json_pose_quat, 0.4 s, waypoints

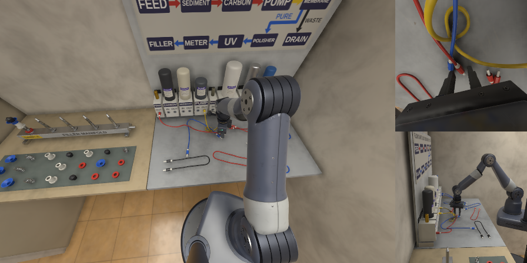R 488 220 21, 2 -14 -99, 99 15 0, 30. Base. Head 23 54. Camera 8 183 678, 54 23 -81, 39 -92 0
{"arm": {"position": [0.488, 0.220, 0.021], "rotation": [0.054, 0.652, 0.755, -0.047], "gripper": 0.030}, "base": [0.000, 0.000, 0.000], "head": [0.403, 0.948]}

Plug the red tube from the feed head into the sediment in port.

{"arm": {"position": [0.488, 0.221, 0.021], "rotation": [0.053, 0.653, 0.754, -0.050], "gripper": 0.000}, "base": [0.001, 0.000, -0.001], "head": [0.400, 0.946]}
